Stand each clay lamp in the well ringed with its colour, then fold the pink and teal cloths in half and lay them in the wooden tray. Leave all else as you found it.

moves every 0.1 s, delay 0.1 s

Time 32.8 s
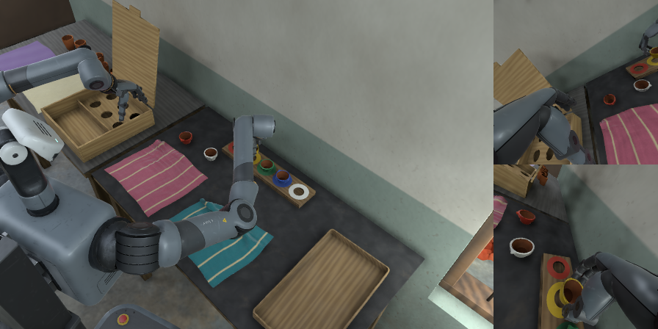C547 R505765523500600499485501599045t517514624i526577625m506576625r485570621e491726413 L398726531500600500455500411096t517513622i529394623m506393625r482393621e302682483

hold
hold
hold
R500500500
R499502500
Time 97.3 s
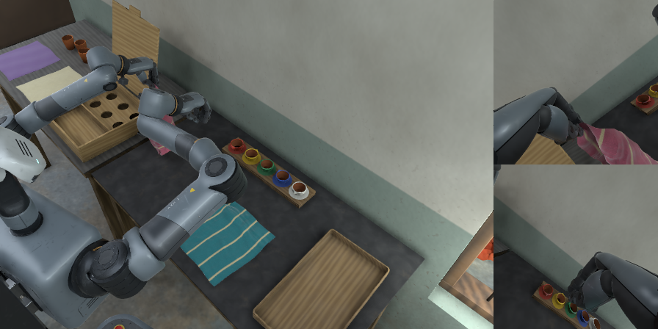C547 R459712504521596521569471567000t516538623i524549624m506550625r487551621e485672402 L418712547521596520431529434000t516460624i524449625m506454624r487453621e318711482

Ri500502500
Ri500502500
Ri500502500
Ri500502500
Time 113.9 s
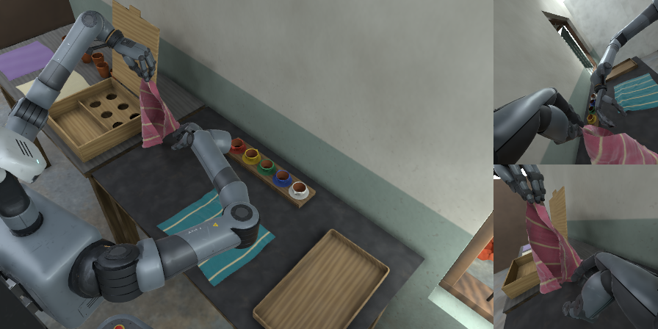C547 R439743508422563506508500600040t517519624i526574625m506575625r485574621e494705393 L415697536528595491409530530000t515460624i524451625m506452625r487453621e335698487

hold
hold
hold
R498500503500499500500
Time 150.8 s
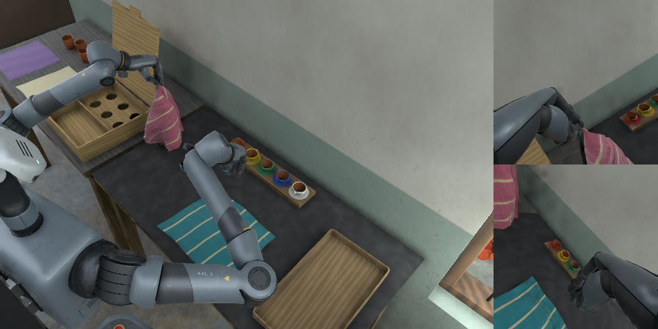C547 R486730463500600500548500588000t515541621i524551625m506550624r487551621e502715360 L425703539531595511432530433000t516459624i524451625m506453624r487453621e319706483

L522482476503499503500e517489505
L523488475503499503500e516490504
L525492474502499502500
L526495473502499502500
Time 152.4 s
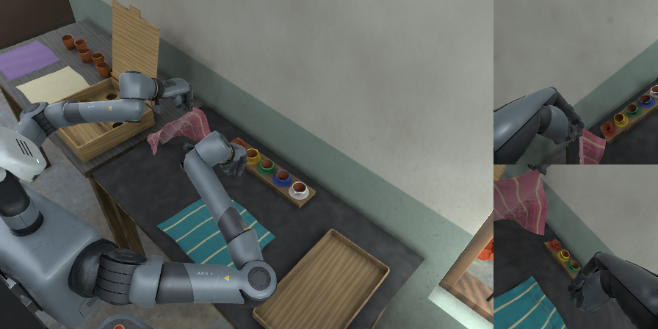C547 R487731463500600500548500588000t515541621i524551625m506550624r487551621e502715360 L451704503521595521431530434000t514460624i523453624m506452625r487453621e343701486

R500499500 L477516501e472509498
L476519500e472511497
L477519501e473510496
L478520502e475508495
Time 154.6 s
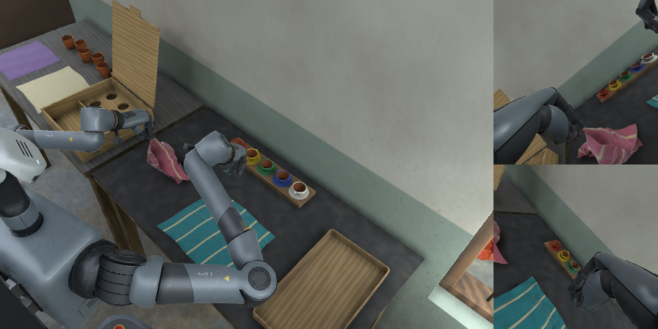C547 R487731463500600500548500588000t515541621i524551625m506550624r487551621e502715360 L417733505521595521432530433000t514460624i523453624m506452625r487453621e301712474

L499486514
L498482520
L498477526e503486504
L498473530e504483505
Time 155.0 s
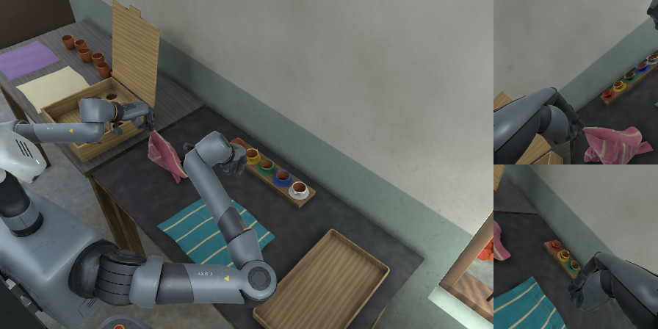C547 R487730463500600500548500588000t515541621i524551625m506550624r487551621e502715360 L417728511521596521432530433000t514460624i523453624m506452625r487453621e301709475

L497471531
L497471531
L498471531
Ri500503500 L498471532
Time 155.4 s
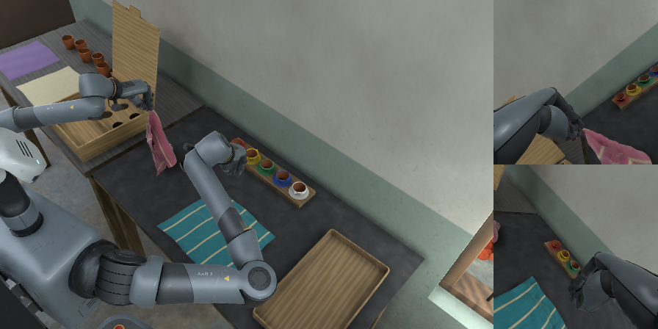C547 R487731463500600500548500588000t515541621i524551625m506550624r487551621e502715360 L416715524521596521432529433000t514460624i523453624m506452625r487453621e304703477

L498471531
L497471531
L498475527
L498479522
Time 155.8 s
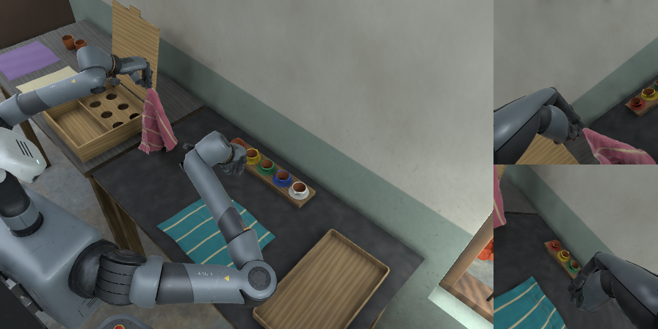C547 R487731463500600500548500588000t515541621i524551625m506550624r487551621e502715360 L415703538521596521432529433000t514460624i523453624m506452625r487453621e310699481

L499485515
R500500499 L499491510
L499496505
hold
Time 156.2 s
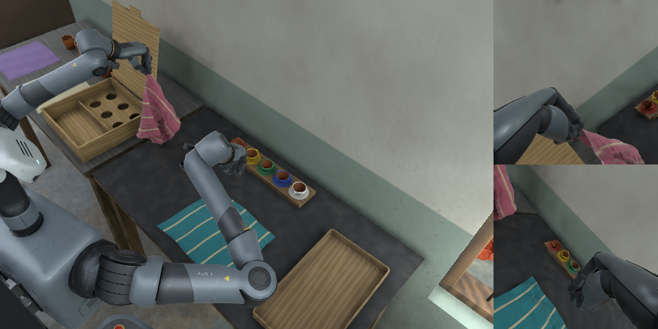C547 R487731463500600500548500588000t515541621i524551625m506550624r487551621e502715360 L414696546521596521432529433000t514460624i523453624m506452625r487453621e315696483

hold
hold
hold
hold
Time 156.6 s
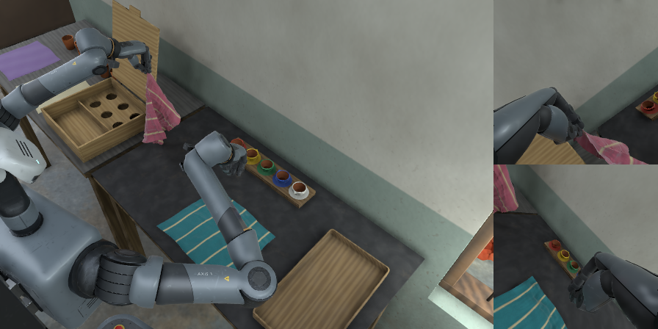C547 R487731463500600500548500588000t515541621i524551625m506550624r487551621e502715360 L414696546521596521432530433000t514460624i523453624m506452625r487453621e315696483

hold
L500499500
Ri500502500
hold
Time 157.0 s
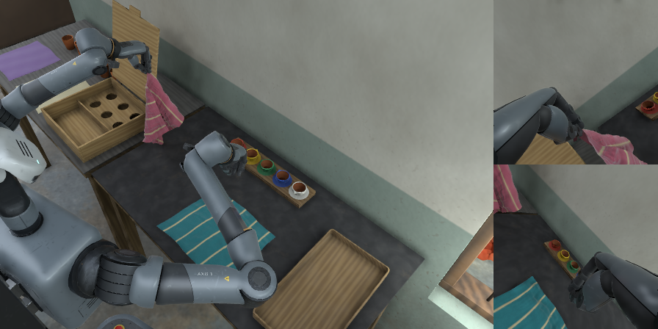C547 R487731463500600500548500588000t515541621i524551625m506550624r487551621e502715360 L414696546521595521432530433000t514460624i523453624m506452625r487453621e315696483

hold
hold
hold
hold
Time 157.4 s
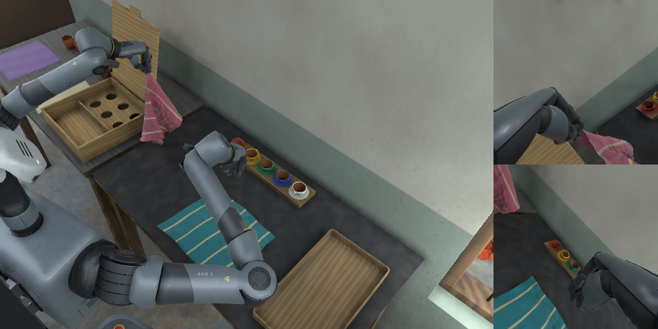C547 R487731463500600500548500588000t515541621i524551625m506550624r487551621e502715360 L414696546521595521432530433000t514460624i523453624m506452625r487453621e315696483

hold
hold
L500497500
Ri500503500 L500495500
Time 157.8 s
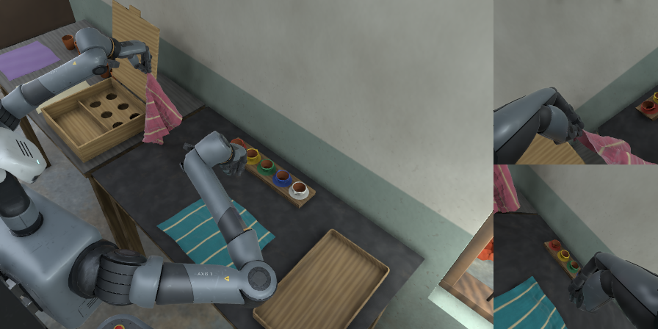C547 R487731463500600500548500588000t515541621i524551625m506550624r487551621e502715360 L414696546521595521432530433000t514460624i523453624m506452625r487453621e315696483

L500494499
L500493499
L500493500
L500494500
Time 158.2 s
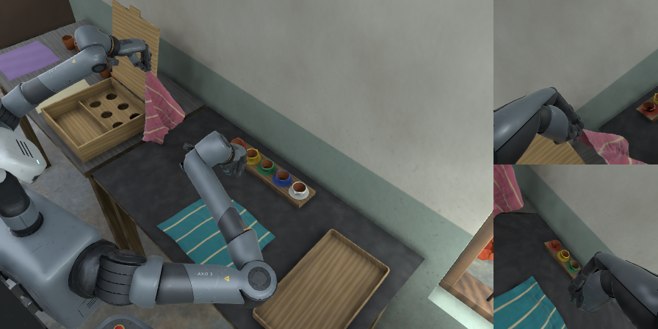C547 R487731463500600500548500588000t515541621i524551625m506550624r487551621e502715360 L414693546521595521432530433000t514460624i523453624m506452625r487453621e315695483

L500494500
L500494500
L500494500
L499493499
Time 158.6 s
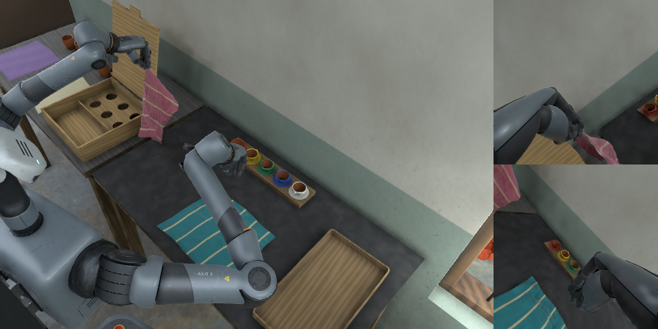C547 R487731463500600500548500588000t515541621i524551625m506550624r487551621e502715360 L414691546521596521432530433000t514460624i523453624m506452625r487453621e316694483

L499493499
L500494500
L500494500
L500493499
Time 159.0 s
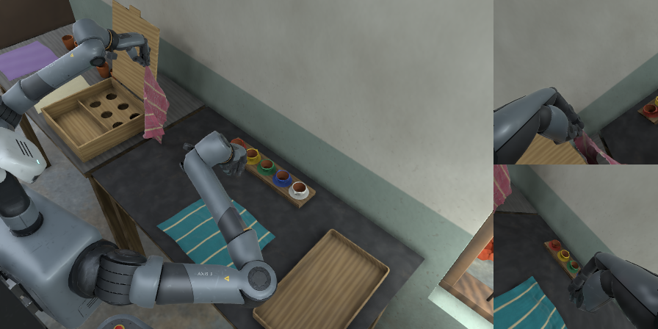C547 R487731463500600500548500588000t515541621i524551625m506550624r487551621e502715360 L414688546521596521432530433000t514460624i523453624m506452625r487453621e317693483

L500492499
L500492499
Ri500502500 L500492499
L499493499
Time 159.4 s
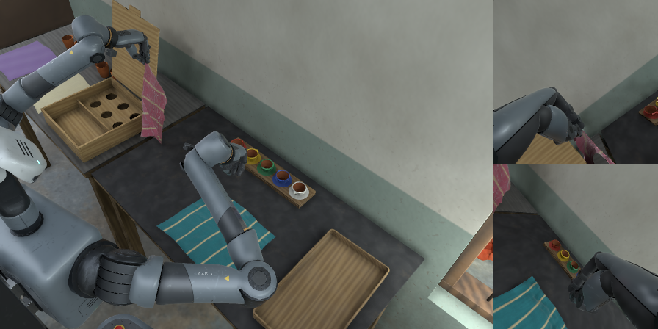C547 R487731463500600500548500588000t515541621i524551625m506550624r487551621e502715360 L414686546521596521432530433000t514460624i523453624m506452625r487453621e318692484

L499492499
L500491499
L500501499
hold
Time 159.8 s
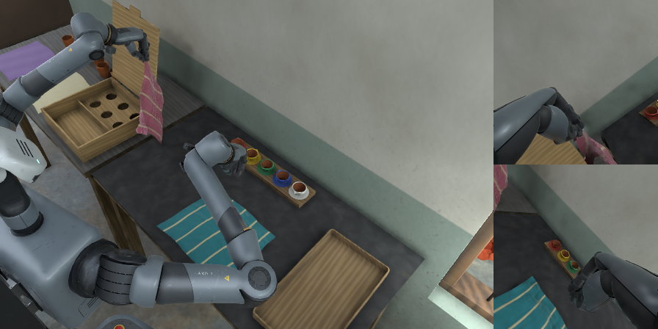C547 R487731463500600500548500588000t515541621i524551625m506550624r487551621e502715360 L414684547521596521432529433000t514460624i523453624m506452625r487453621e319691484

hold
hold
hold
hold
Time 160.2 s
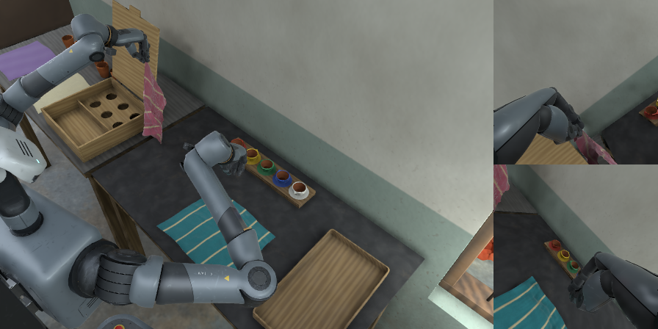C547 R487731463500600500548500588000t515541621i524551625m506550624r487551621e502715360 L414685547521595521432530433000t514460624i523453624m506452625r487453621e318692484

Ri500503500
hold
hold
hold
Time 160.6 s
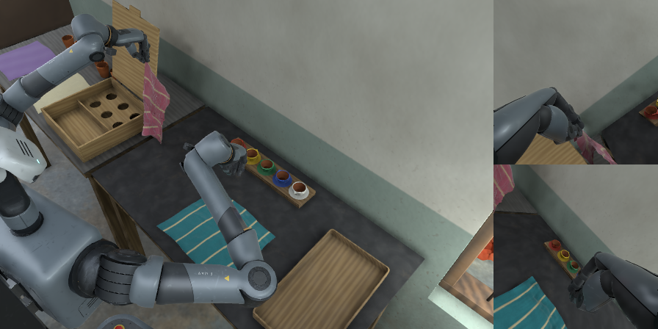C547 R487731463500600500548500588000t515541621i524551625m506550624r487551621e502715360 L414685547521596521432530433000t514460624i523453624m506452625r487453621e318692484

hold
hold
hold
hold
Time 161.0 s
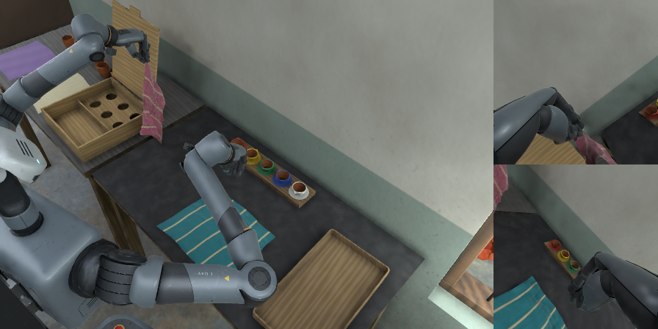C547 R487731463500600500548500588000t515541621i524551625m506550624r487551621e502715360 L414685547521596521432530433000t514460624i523453624m506452625r487453621e318692484

hold
hold
hold
hold
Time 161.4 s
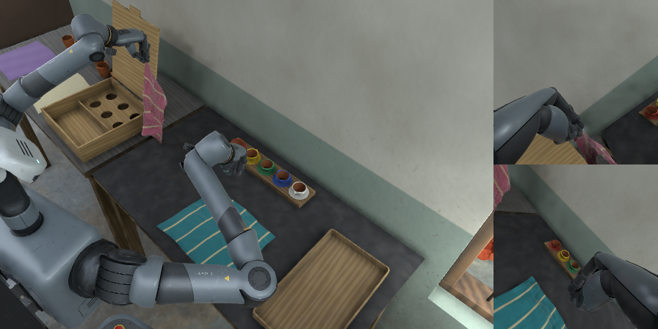C547 R487731463500600500548500588000t515541621i524551625m506550624r487551621e502715360 L414685547521596521432530433000t514460624i523453624m506452625r487453621e318692484

hold
hold
hold
Ri500502500
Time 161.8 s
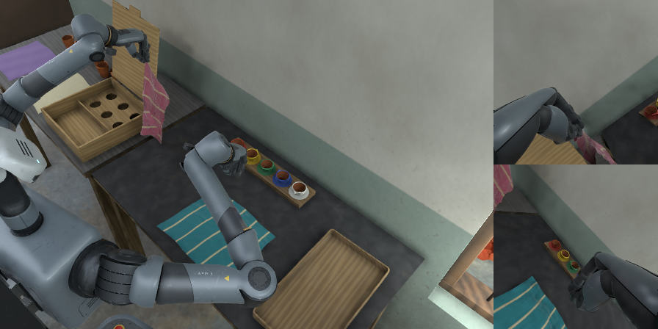C547 R487731463500600500548500588000t515541621i524551625m506550624r487551621e502715360 L414685547521596521432530433000t514460624i523453624m506452625r487453621e318692484

hold
L500496499
L500493499
L500492498
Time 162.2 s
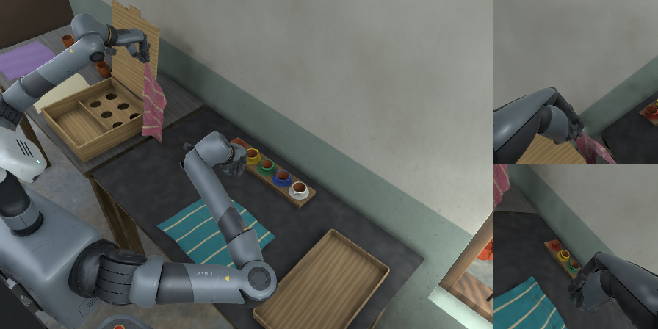C547 R487731463500600500548500588000t515541621i524551625m506550624r487551621e502715360 L414685547521596521432530433000t514460624i523453624m506452625r487453621e318692484

L500491498
L500491498
L500491498
L499490498
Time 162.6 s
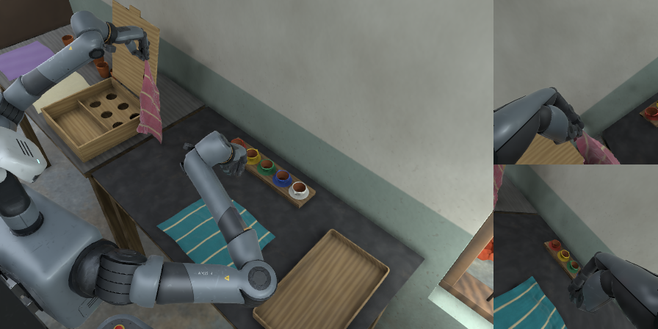C547 R487731463500600500548500588000t515541621i524551625m506550624r487551621e502715360 L414683547521596521432529433000t514460624i523453624m506452625r487453621e319691484

L499490498
Ri500503500 L500500498
hold
hold
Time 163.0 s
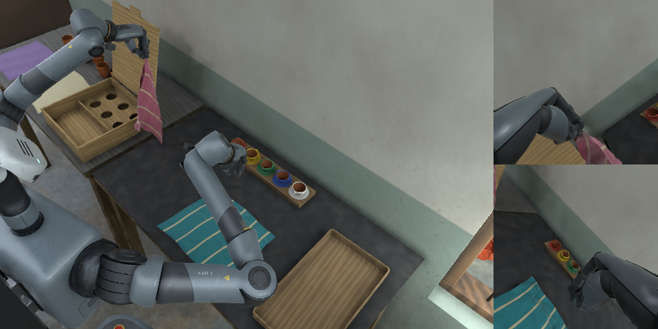C547 R487731463500600500548500588000t515541621i524551625m506550624r487551621e502715360 L415682547521596521432529433000t514460624i523453624m506452625r487453621e320691484

hold
L499497498
hold
hold
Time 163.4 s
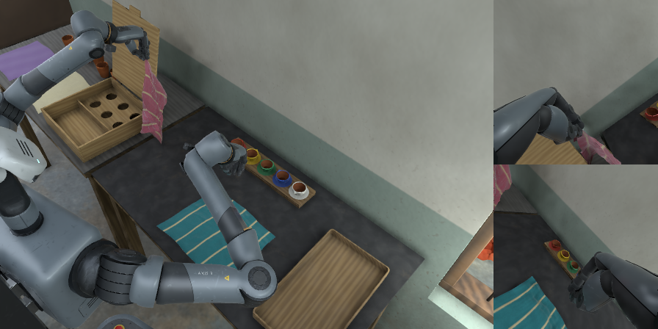C547 R487731463500600500548500588000t515541621i524551625m506550624r487551621e502715360 L415683547521596521432530433000t514460624i523453624m506452625r487453621e320691484

hold
hold
hold
hold
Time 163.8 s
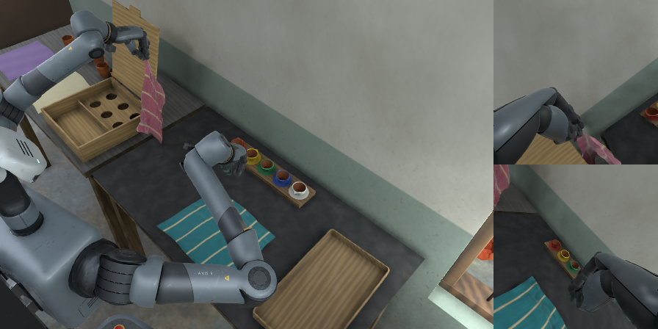C547 R487731463500600500548500588000t515541621i524551625m506550624r487551621e502715360 L414683547521596521432530433000t514460624i523453624m506452625r487453621e319691484

hold
hold
hold
Ri500502500
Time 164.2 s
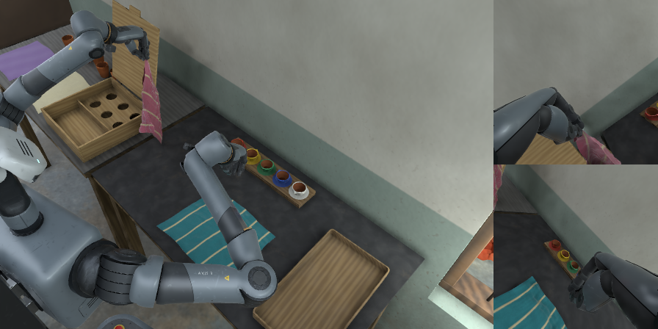C547 R487731463500600500548500588000t515541621i524551625m506550624r487551621e502715360 L414683547521596521432530433000t514460624i523453624m506452625r487453621e319691484

hold
hold
hold
hold
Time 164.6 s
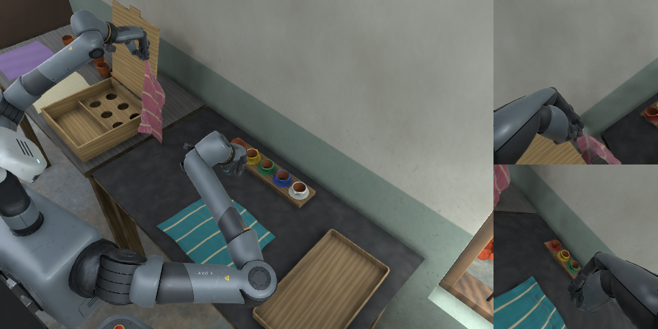C547 R487731463500600500548500588000t515541621i524551625m506550624r487551621e502715360 L414683547521596521432530433000t514460624i523453624m506452625r487453621e319691484

hold
hold
hold
hold
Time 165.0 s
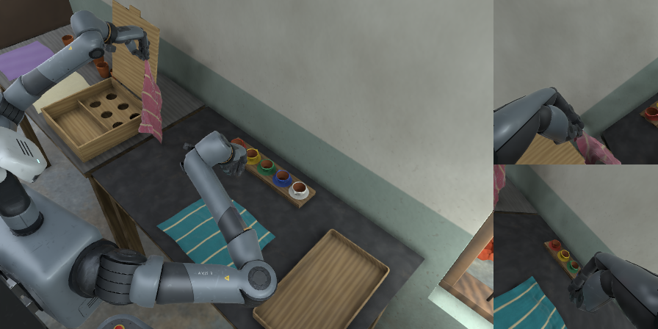C547 R487731463500600500548500588000t515541621i524551625m506550624r487551621e502715360 L414683547521596521432530433000t514460624i523453624m506452625r487453621e319691484

Ri500503500
hold
hold
hold
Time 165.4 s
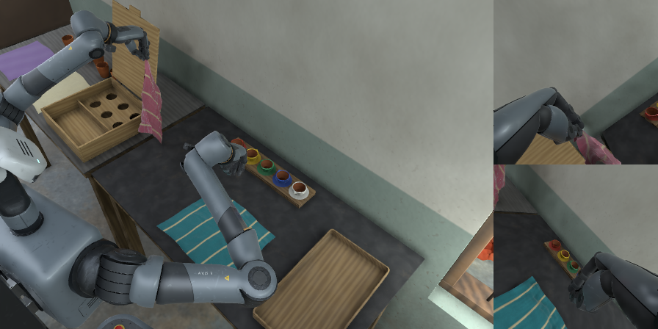C547 R487731463500600500548500588000t515541621i524551625m506550624r487551621e502715360 L414683547521596521432530433000t514460624i523453624m506452625r487453621e319691484

hold
hold
hold
hold
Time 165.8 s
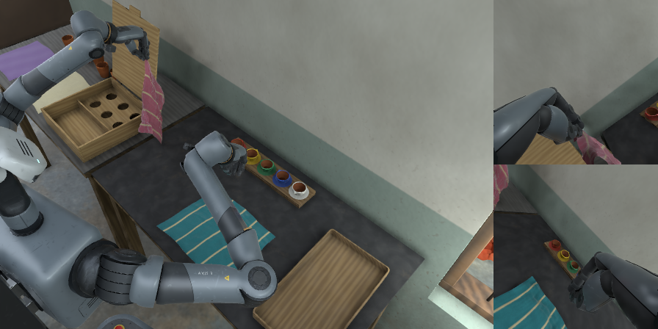C547 R487731463500600500548500588000t515541621i524551625m506550624r487551621e502715360 L414683547521596521432530433000t514460624i523453624m506452625r487453621e319691484

hold
hold
hold
hold
